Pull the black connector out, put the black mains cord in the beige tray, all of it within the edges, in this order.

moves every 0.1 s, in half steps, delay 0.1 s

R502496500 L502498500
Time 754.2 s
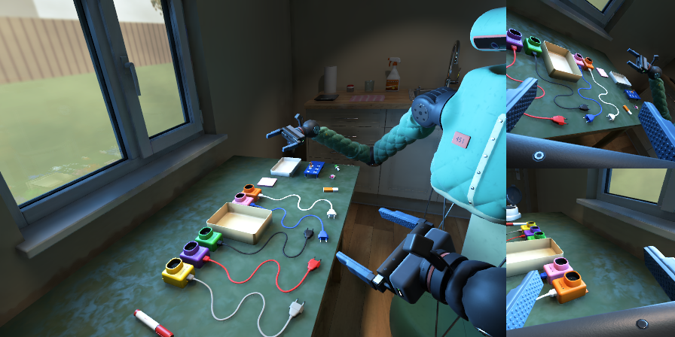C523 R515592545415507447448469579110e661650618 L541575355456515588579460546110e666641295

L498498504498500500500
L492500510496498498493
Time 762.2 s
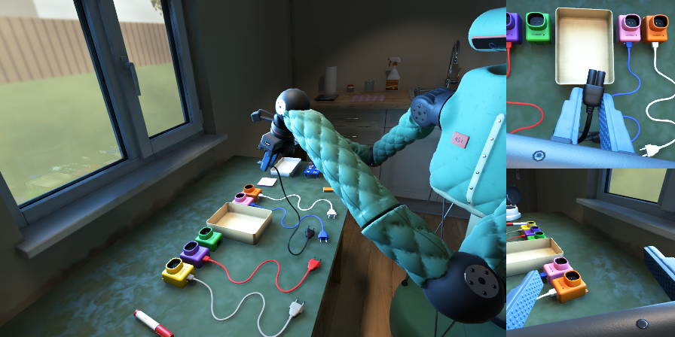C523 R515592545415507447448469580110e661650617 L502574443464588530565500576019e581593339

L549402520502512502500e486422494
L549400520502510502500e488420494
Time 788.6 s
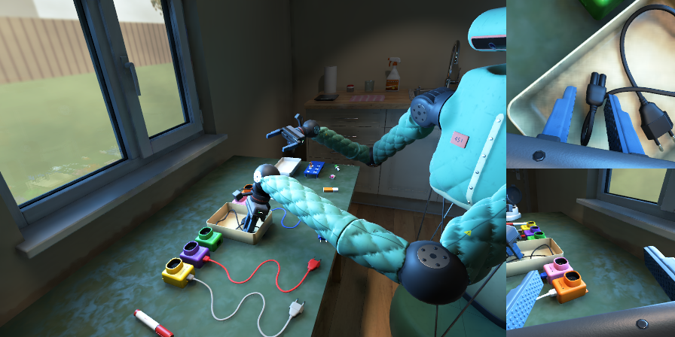C523 R515592545415507447448469580110e661650617 L479639448460591492481500598032e577598351

L502464498
L502450498500500500503
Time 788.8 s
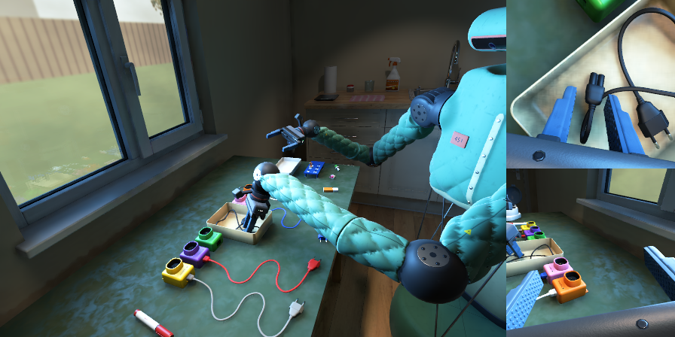C523 R515592545415507447448469579110e661650617 L479637448460591492481500598032e577597351

L506434500
L514426502500500500510
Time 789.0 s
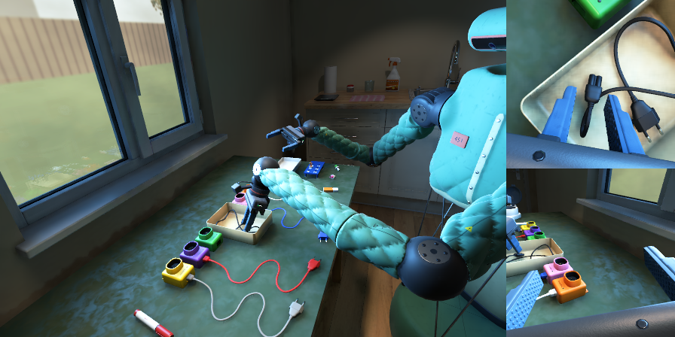C523 R515592545415507447448469579110e661650617 L479632448460591492481500598032e576595351

L522416501
L530412503500500500509
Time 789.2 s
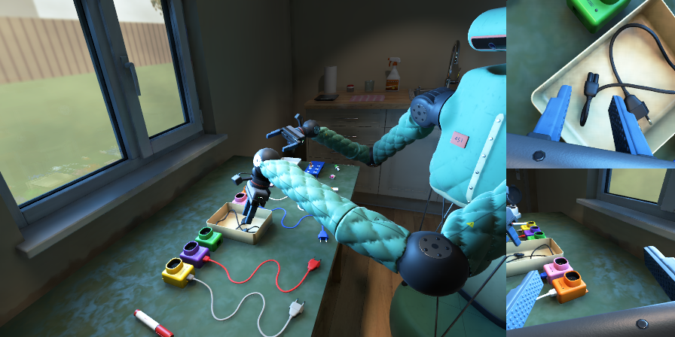C523 R515592545415507447448469580110e661650617 L481623448460591492481500598042e575591350

L536408505
L540410507500500500507
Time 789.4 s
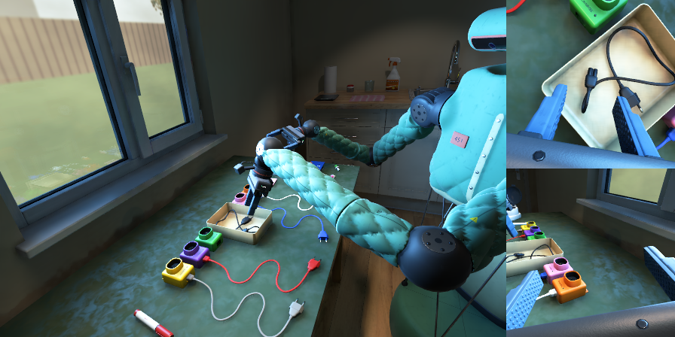C523 R515592545415507447448469579110e661650617 L483616449460591492481500598051e575587349

L538416505
L532428503e494480506
